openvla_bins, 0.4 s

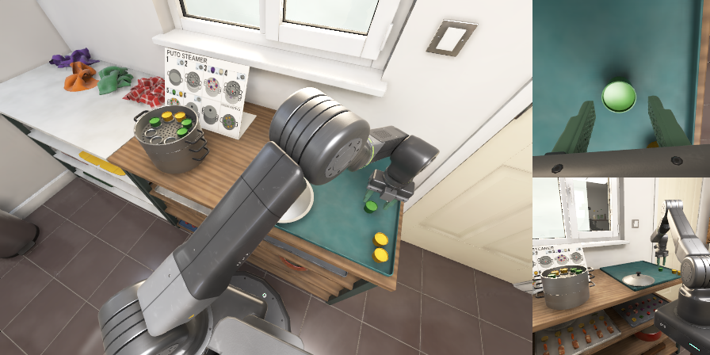R 363 81 688, 0 59 80, 89 36 -27, 54. Base. Camera 1446, 0 -59 -81

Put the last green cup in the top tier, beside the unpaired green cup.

127 127 129 128 128 128 125 128 128 128
